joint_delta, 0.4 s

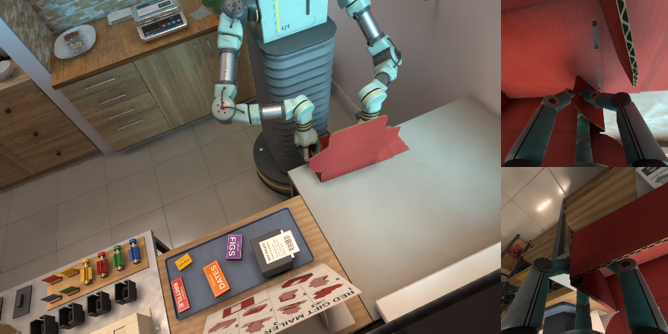R joints 53 31 -81 107 72 -101 76, 475 -116 808, 29 1 -96, 82 51 26, 4, tips 0 -10 142, 11 9 142, -6 0 140. L joints 40 19 -50 93 68 -107 12, 548 91 820, 31 -12 -94, -30 93 -22, 0, tips 0 5 143, 4 -8 146, -5 -6 145. Torso joints 424. Base. Camera 1108 -426 1802, -57 6 -82, 32 93 -16

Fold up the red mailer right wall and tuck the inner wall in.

R506500501504510493506502t500515491i477484483m519493486 L492497496480490518483531t500480487i472521472m529520472 B500500500
